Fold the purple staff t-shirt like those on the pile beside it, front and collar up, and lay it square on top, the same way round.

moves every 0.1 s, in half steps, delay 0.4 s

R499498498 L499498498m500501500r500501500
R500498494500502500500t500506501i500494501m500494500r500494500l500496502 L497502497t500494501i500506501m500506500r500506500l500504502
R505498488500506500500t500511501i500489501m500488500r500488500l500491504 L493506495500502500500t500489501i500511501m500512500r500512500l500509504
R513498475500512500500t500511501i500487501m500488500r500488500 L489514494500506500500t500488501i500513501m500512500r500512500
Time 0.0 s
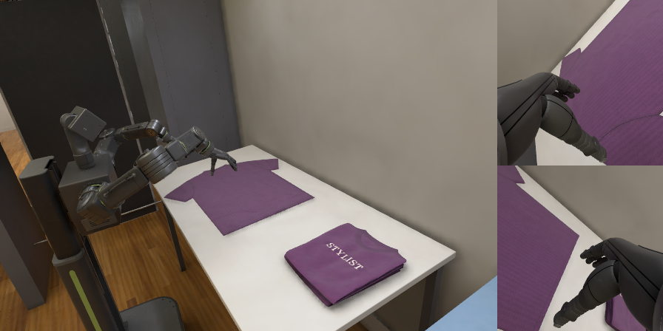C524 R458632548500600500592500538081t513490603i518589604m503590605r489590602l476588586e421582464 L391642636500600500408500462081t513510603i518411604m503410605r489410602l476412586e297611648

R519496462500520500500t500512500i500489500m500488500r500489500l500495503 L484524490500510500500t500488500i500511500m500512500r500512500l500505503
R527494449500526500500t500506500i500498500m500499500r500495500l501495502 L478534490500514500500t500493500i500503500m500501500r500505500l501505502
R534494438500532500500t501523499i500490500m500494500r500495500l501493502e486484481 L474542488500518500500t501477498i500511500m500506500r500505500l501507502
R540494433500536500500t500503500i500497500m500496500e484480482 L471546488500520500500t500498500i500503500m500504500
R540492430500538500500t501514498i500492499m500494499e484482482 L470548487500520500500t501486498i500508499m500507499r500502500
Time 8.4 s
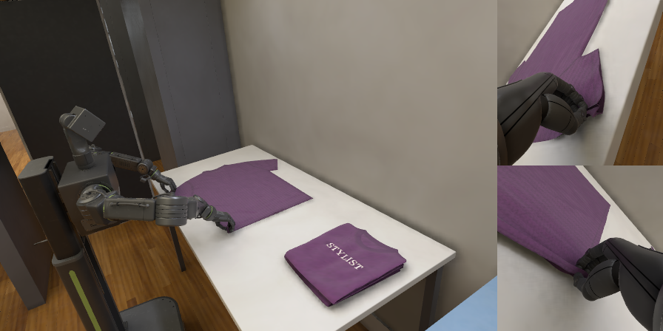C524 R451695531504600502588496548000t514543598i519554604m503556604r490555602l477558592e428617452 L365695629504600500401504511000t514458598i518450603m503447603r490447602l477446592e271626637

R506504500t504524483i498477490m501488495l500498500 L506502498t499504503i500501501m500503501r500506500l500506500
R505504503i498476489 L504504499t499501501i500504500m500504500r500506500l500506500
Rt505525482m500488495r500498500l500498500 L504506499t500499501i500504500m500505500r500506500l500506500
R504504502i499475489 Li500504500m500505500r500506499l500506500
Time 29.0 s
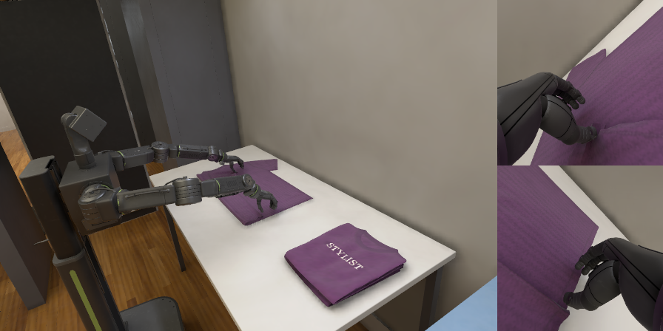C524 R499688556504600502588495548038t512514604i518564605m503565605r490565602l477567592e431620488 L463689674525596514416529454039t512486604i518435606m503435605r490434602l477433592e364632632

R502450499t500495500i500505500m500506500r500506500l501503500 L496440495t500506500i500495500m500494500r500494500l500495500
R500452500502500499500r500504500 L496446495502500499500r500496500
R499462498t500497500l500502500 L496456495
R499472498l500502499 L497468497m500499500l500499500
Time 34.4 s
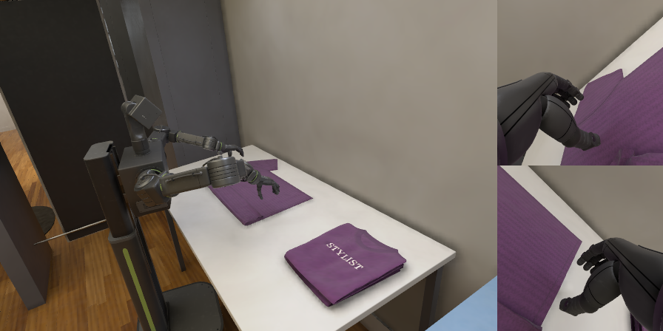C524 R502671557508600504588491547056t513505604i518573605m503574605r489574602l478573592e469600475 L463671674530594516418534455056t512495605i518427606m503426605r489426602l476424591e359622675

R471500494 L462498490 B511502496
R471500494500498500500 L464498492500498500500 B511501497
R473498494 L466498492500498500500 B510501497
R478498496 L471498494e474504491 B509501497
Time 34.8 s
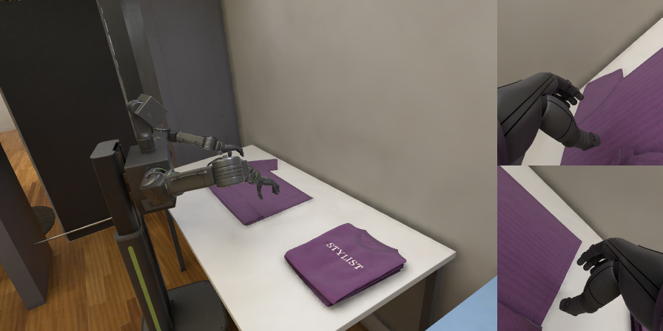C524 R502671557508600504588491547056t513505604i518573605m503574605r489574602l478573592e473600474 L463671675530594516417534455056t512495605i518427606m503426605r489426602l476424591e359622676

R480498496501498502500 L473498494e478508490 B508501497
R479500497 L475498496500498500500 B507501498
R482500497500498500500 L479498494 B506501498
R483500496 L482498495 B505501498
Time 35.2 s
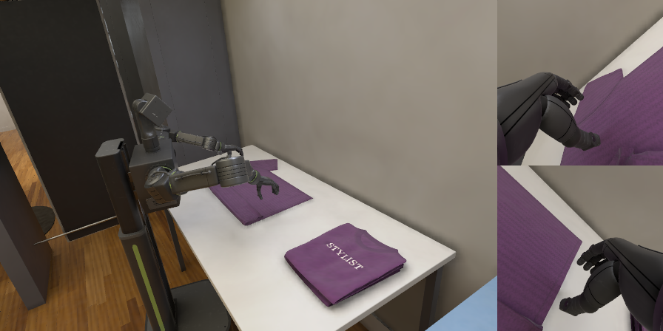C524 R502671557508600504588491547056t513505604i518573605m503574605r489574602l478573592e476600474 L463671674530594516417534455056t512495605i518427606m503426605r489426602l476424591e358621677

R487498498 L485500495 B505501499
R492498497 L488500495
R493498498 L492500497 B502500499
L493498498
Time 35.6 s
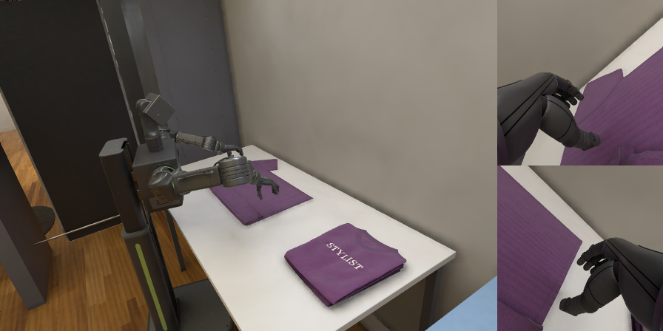C524 R501671557508600505588491547056t513505604i518573605m503574605r489574602l478573592e478600474 L463671674530594516418534455056t512495605i518427606m503426605r489426602l476424591e358622676

R495498497
R497500497
hold
hold
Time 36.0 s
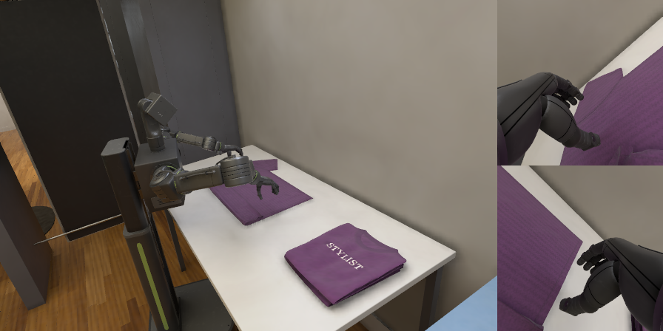C524 R501671558508600504588491547056t513505604i518573605m503574605r489574602l478573592e479600474 L462672674530594516418534455056t512495605i518427606m503426605r489426602l476424591e358622676

R504498502 L505498503500498500500
R512498505 L512498508498496501500
R526498514 L527498519497490503500
R540500521500500503500 L542500530494486505500
R552502529 L555500542494482508500
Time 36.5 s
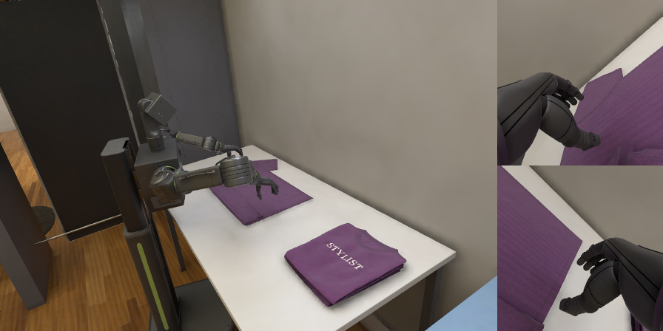C524 R501671557508600504588491547056t513505604i518573605m503574605r489574602l478573592e479600474 L462672674530594516417534455056t512495605i518427606m503426605r489426602l476424591e358622676

R559504534498500504500 L564500548492478509500
R564504537 L569502551492476509500
R567506537497500503500 L570504550491474508500
R567508537 L570506550491474508500
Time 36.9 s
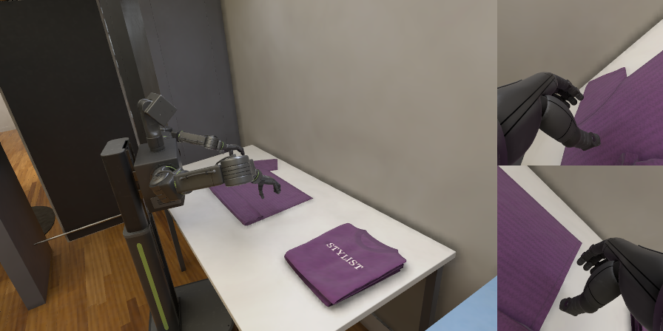C524 R504671559507600504588491547056t513505604i518573605m503574605r489574602l478573592e480600476 L466672677528595516419532451056t512495605i518427606m503426605r489426602l476424591e362622678

R566510535500500503500 L569508548492474509500
R563510535500500503500e512510553 L568510547492474509500
R562512534500500503500e511512552 L565510544492474509500
R562514534500500503500e510514557 L564512542492472509500
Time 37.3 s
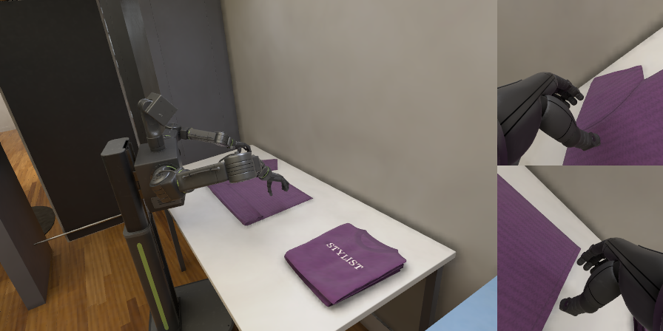C524 R516673566505600502588495547056t513505604i518573605m503574605r489574602l478573592e483601485 L478673686520597514425524438056t512495605i518427606m503426605r489426602l476424591e380622681

R560516532500500503500e511524555 L561514539491472511500
R557518532e509526556 L560516538491474511500e596496479
R556518531498498501500e509534556 L557516535491474508500e595498478
R552520529497498503500e506536556 L555516532491474508500
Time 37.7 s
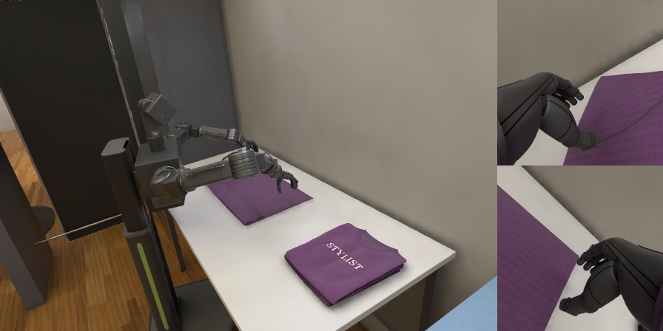C524 R525674571503600501588497547056t513505604i518573605m503574605r489574602l478573592e484602491 L488675693514598511433517428056t512495605i518427606m503426605r489426602l476424591e391621681

R549522526e505540554 L552518529492474507500
R545528524498500504500e502544554 L547524526492476507500
R543532521 L541528522492478507500
R537536518 L536532519493480504500
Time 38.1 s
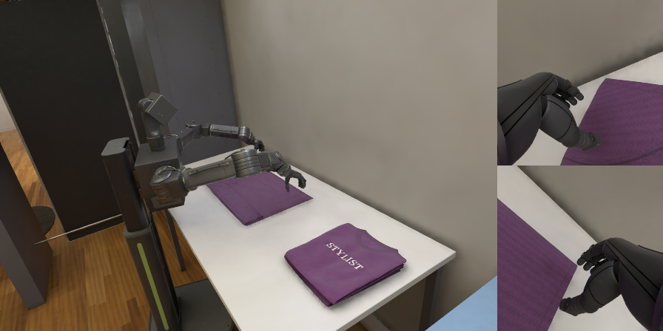C524 R535677577501600501588499548056t513505604i518573605m503574605r489574602l478573592e486606500 L497678700506600507443509418056t512495605i518427606m503426605r489426602l476424591e406621678

R530536516498500501500 L530532516493482504500
R525532513 L525528513494484502500
R519526510 L518524508496486501500
R514520507500500500500 L512516505497490500500
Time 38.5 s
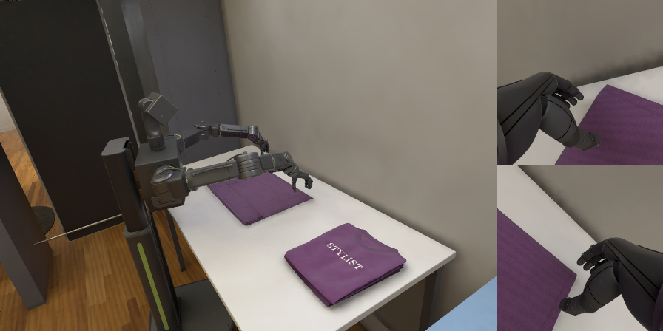C524 R543682581498600499588502548056t513505604i518573605m503574605r489574602l478573592e486613509 L506681705501600502455502411056t512495605i518427606m503426605r489426602l476424591e420622673

R508512503 L507510502498494501500
R503506500 L503504500
hold
hold
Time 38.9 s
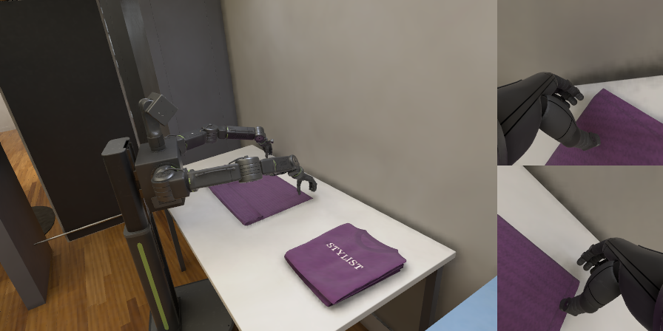C524 R548688584497600498588503548056t513505604i518573605m503574605r489574602l478573592e486619515 L510687707499600497464497407056t512495605i518427606m503426605r489426602l476424591e429626667

hold
hold
hold
hold
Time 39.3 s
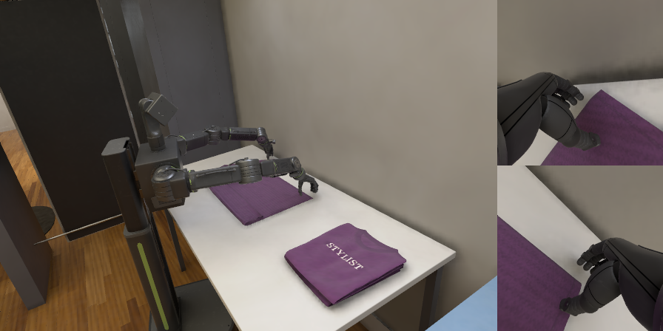C524 R550689585497600498588503548056t513505604i518573605m503574605r489574602l478573592e485622518 L512688708499600496466496406056t512495605i518427606m503426605r489426602l476424591e433627664

R496498495
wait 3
L497498500502498499500
R499502498 L498498504502494499500
R499506498 L501500507502490499500
R499510498 L501502510500488500500
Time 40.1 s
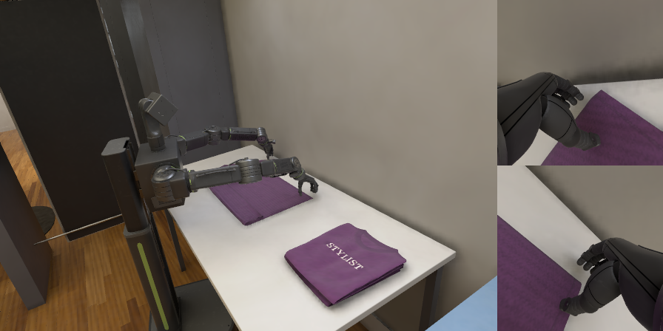C524 R550689585497600498588503548056t513505604i518573605m503574605r489574602l478573592e485621517 L512688708499600497466496406056t512495605i518427606m503426605r489426602l476424591e433627664

R499512498 L502508511500486500500
R499514498 L501510510500486500500
R499514498 L501514507502484499500
R499514498 L498514504502486499500
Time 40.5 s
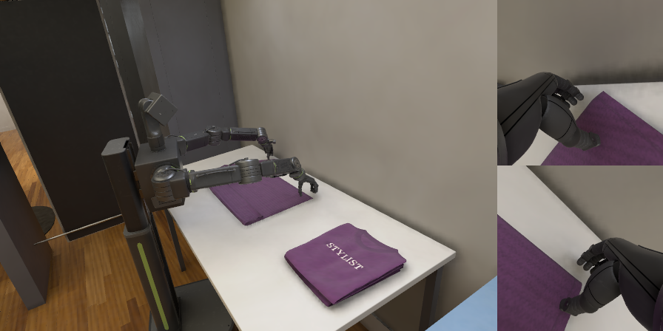C524 R550690585497600498588503548056t513505604i518573605m503574605r489574602l478573592e485622518 L512689709499600497470497405056t512495605i518427606m503426605r489426602l476424591e434628663

R497512497502502499500 L497518500503488500500
R497510497 L495518497503492500500
R497508497 L495516494
L493512495
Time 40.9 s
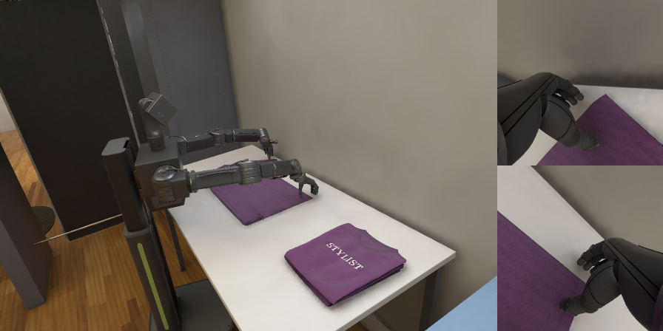C524 R550693585497600498588503548056t513505604i518573605m503574605r489574602l478573592e485624519 L513691712500600497478497403056t512495605i518427606m503426605r489426602l476424591e439630658

R497502497 L493508495
Rt500502500i500498500m500498500r500498500l499501499 Lt501498500i500501500m500502500r500502500l500502500
R495500497t500506500i500496500m500499500r500493500l499496499 Lt501495500m500501500r500505500l500506500
R495500497t500503500m500498500r500498500l499501499 L495500491t501488500i500505500m500503500r500505500
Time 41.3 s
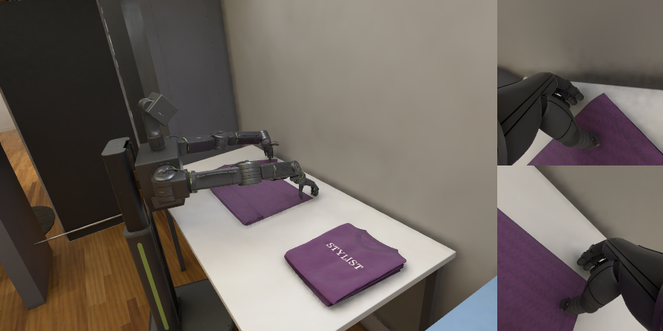C524 R550694585498600499588503547056t513505604i518573605m503574605r489574602l478573592e485625519 L513694712500600498482498402056t512495605i518427606m503426605r489426602l476424591e443633653

R493500495t500503500r500496500l499498499 L494500490t501482498i500509499m500506499r500504500l500503500
R493500495t500509499i500495500m500496500r500496500l500497500 L494500490t501484498i500509499m500506499r500503500l500502500
R493500495t501516498i500491500m500495500r500495500 L494500490t501483497i500511499m500508500r500506500l500505500
R493500495t501516498i500491500m500494500r500496500l500496500 L495500491t500506501i500500501m500501501r500502500l500502500
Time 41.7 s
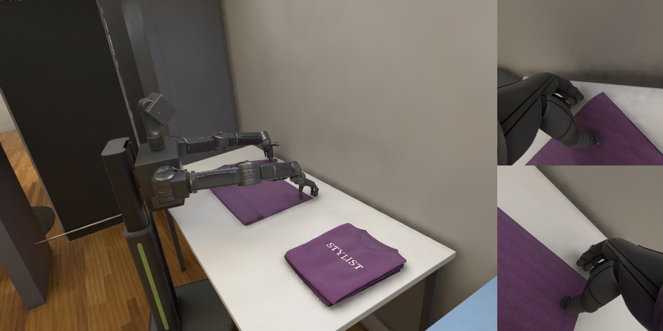C524 R550695585498600499588503547051t513508604i518571605m503573605r489570602l477570593e485625519 L513695712500600498482498402053t513493605i518427606m503426605r489429602l477429592e444634652

R492500494t501517497i500490499m500492499r500495500l500495500 L495500491t499511502i500498501m500501501
Rt500513497i500491498m500491499r500494500l500494500 L495500488i500498501m500502501r500501500l500501500
R493498495t500506499i500494499r500493500l500493500 Lt499507500m500503500
R492498497t499500500r500494500 L494502490t500501500i500502500r500503500l500503500
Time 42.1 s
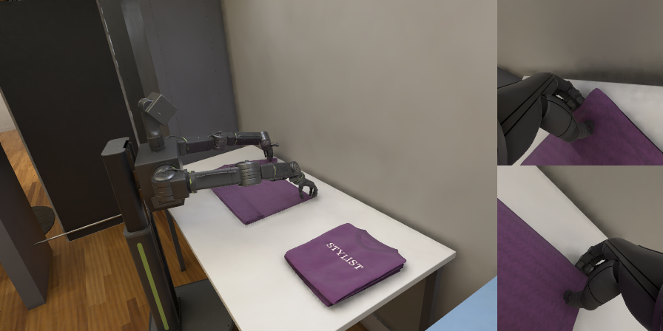C524 R549695585498600499588503547034t514520603i518563605m503569605r490566602l477567592e485625518 L513695711500600498482498402026t513475603i518438605m503434605r490435602l477433592e442634654

R492498497t499495502i500501501m500499501r500498500l500498500 L494502490t501495499i500504499r500506500l500506500
R493498495t499491503i500503501r500501500l500501500 L494502490t501486498i500508498m500502499
R493498495t499489503i500505501r500503500l500503500 L495502488t502479496i500512498m500504499r500504500
R493500495t499493502i500502501m500498500r500501500l500501500 L495502491t502480495i500510498m500505499r500502500l500502500
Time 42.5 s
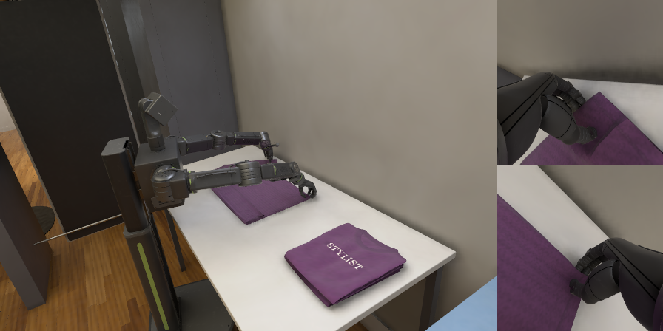C524 R548695584498600499588503548012t514532601i518554604m503559604r490557603l477559592e485624517 L513695710500600498482498402038t512487604i518435606m503436605r490436602l477435592e440633656

R492500494r500499500 L495500491t501486495i500508498m500506499r500503500l500503500
R492500494t500500501r500497500l500497500 L495500491t501491498i500506499m500506500r500505500l500505500
R492500494t500504499i500499499r500495500l500494500 L495498491i500505499
R492502494t501512497i500494499m500498500r500495500 L496498490t500494499i500506499m500504500r500504500l500504500
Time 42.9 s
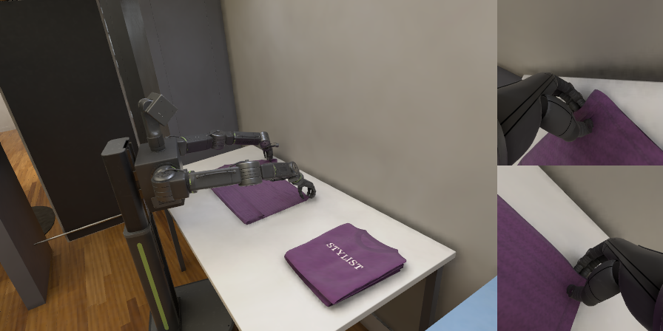C524 R548695584498600499588503547022t513524604i518558605m503559605r490559603l477560592e486623516 L512695709500600498482498402016t513471602i518445604m503439604r490442602l477440592e439633657

R493502495t502518494i500490498m500495499 L496498490t500493497i499508498m500504499r500504500l500504500
R493500495t502517494i499491498 L495498491t500493497m500504499r500504500
Ri499493498m501495499r500498500l500498500 Lt500492497l501503500
Rt501509497r500497500l500497500 L495500494t500493497i500508498r500502500
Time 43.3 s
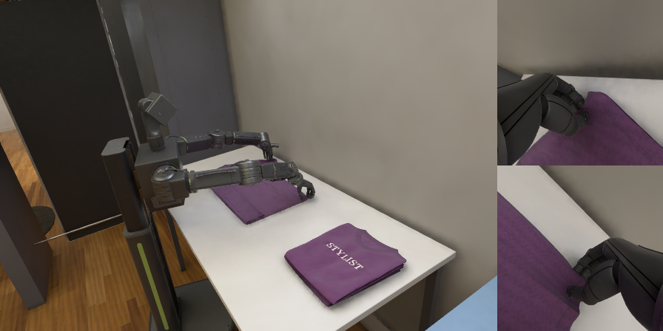C524 R547695583498600499588503547019t513526604i518557605m503557605r490555603l477556592e486623515 L512695708500600498482498402004t514463601i518449604m503445604r490446602l476445592e438632658

Rt501508497 L496500495t500495498i500507498m500502500r500502500l500502500
Rt501505499r500498500l500498500 Lt500498500i500506499
Rt500501500i500496499r500498500l500498500 Lt499501501i500504500m500501501
Rt500499501i500498500m499499500 Lt499502501r500501500l500501500
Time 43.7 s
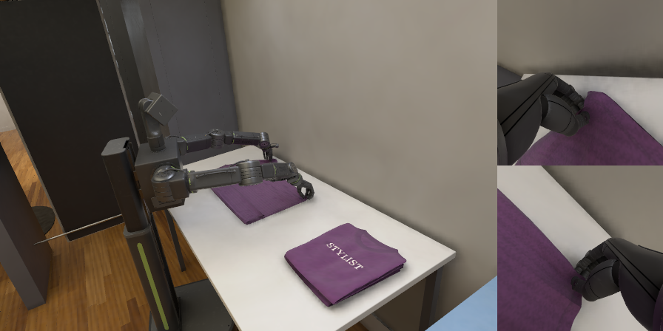C524 R546695583498600499588503547002t514537601i517551604m504553604r490552603l477554592e486622514 L512695707500600498482498402002t514463601i517449604m503448604r490450602l477449592e437632659

Rt500497501 Lt499503501i500502499r500502500l500502500
Rt500497501i500499500l500499500 Li500502499
Rt500497501r500499500 Lt499502501i500501500
Rt499497501 Lt499503501
Ri501501500
Rt499497501m500501501 Lt499503501
Lt500503501
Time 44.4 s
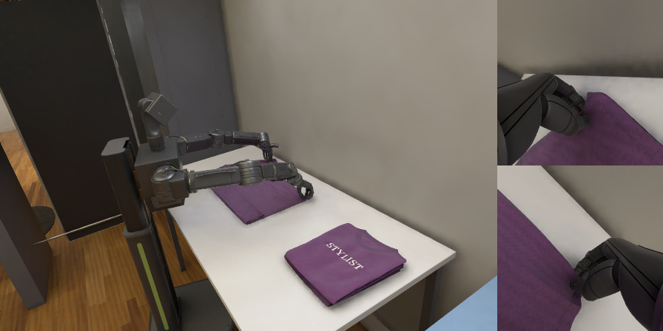C524 R546695583498600499588503547006t513533603i517551605m503552604r490547603l476549592e486622514 L512695707500600498482498402005t513467603i517450605m503448605r490454602l477452592e437632659

Rt500497501 Lm500499500
Lt500503501i501500500
Ri500500501
Rt500503499i499498500m500499499 Lt500498500i500502499m500501500
Rt501510496i499494498m501496498 Lt501491497i499506498m500504499
Rt502517493i499490497m501494498l500499500 Lt502484493i499510496m501505498
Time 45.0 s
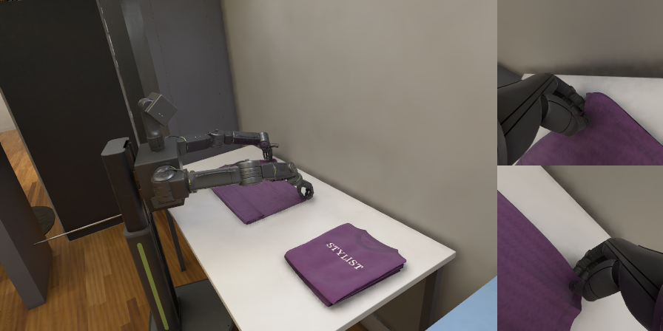C524 R546695583498600499588503547008t513532604i518552605m503553605r490547603l476549592e486622514 L512695707500600498482498402006t513468603i518450605m503448605r490454602l477452592e437632659

hold
Ri500492497 Lm500504499r500501500l500501500
Rt502514494i500491497r500499500
Rl501499500
Lt501485494i499510496
Rm500495499r500499500
Rm500495498 Lm501504498r500501500
Rt502515493l500499500 L495498497i500511496l500501500
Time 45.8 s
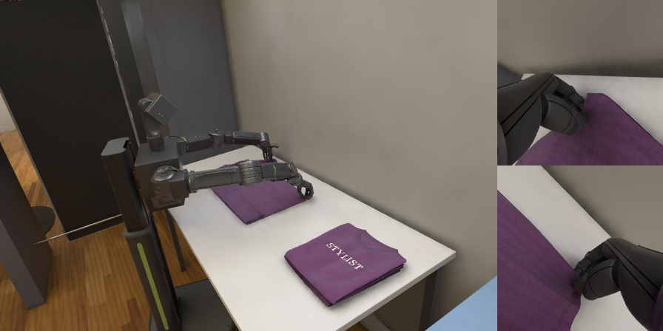C524 R546695583498600499588503547001t513536602i517549605m504550605r490547603l476548592e486622514 L512695707500600498482498402002t513465602i518451605m503450605r490454602l476453592e437632659

R497496497i500490496r500499500 L493494495
R495492497 L488484492500504500500
R492488494 L482470489500508500500
R488482492502500499500 L474454486502512499500
R485478489 L469444482500514497500e447456546
R482476489502500496500e504488480 L462434478500516497500e433456548
